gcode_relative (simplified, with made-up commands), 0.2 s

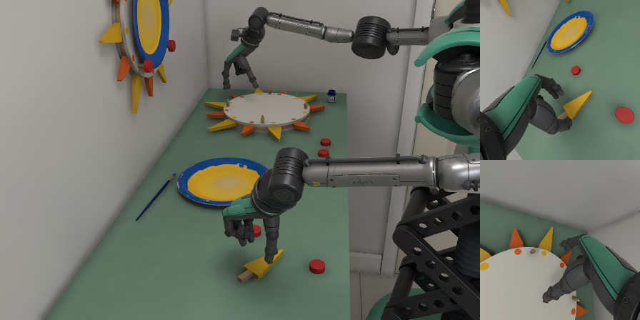R 737 -216 82, -20 3 -98, 97 -15 -20, 96, tips 16 -12 123, 24 106 124, 6 106 126, -10 40 66, -22 39 60. L 337 486 56, -1 1 -100, -88 48 1, 51, tips 15 -14 125, 24 -80 125, 7 -80 125, -10 -41 66, -21 -39 60. Base. Camera 18 1131 603, 42 -78 -46, -89 -46 -3

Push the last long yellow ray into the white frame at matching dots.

T2 G91 G1 X0.2 Y-0.2 Z-19.9 A0.0 B0.0 C0.0 S51.1
